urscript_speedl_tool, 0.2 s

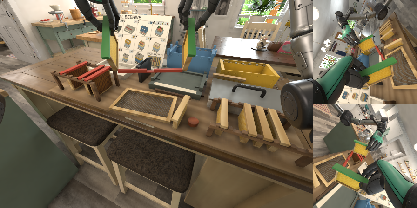R 102 56 425, -16 93 34, -98 -17 1, 15, tips 16 30 124, 21 60 126, 5 60 125, -12 60 122, -28 56 109. L -141 71 421, 14 91 38, -99 17 -4, 0, tips 15 -39 123, 21 -53 124, 5 -53 125, -12 -52 120, -27 -52 110. Base. Head 0 30. Camera 1258, 0 65 76, 100 0 0

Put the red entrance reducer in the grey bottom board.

speedl(in_tool([0.000, 0.000, 0.000, 0.00, 0.00, 0.00]), a=5) # right
rq_move(255) # right
set_thumb([0.000, 0.000, 0.000]) # right
set_index([0.000, 0.000, 0.000]) # right
set_middle([0.000, 0.000, 0.000]) # right
set_ring([0.000, 0.000, 0.000]) # right
set_little([0.000, 0.000, 0.000]) # right
speedl(in_tool([0.000, 0.000, 0.000, 0.00, 0.00, 0.00]), a=5) # left
rq_move(255) # left
set_thumb([0.000, 0.000, 0.000]) # left
set_index([0.000, 0.000, 0.000]) # left
set_middle([0.000, 0.000, 0.000]) # left
set_ring([0.000, 0.000, 0.000]) # left
set_little([0.000, 0.000, 0.000]) # left
set_base([-0.008, -0.044, -0.17])
set_head([0.00, 0.00])
